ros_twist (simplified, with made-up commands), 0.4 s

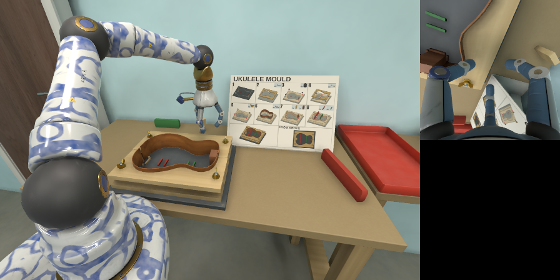R 563 -106 116, 4 0 -100, 98 -17 4, 61, tips 0 -39 147, 33 20 146, -33 20 146. Base. Camera -117 -280 463, 84 20 -51, 21 -98 -4

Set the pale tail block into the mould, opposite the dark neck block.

twist: {linear: {x: 0.119, y: 0.027, z: -0.005}, angular: {x: 0.14, y: -0.10, z: 1.21}}
gripper: {position: 0.062}
thumb: {thumb_x: 0.000, thumb_y: 0.000, thumb_z: 0.000}
index: {index_x: 0.000, index_y: 0.000, index_z: 0.000}
middle: {middle_x: 0.000, middle_y: 0.000, middle_z: 0.000}
cmd_vel: {linear: {x: 0.000, y: 0.000}, angular: {z: 0.000}}
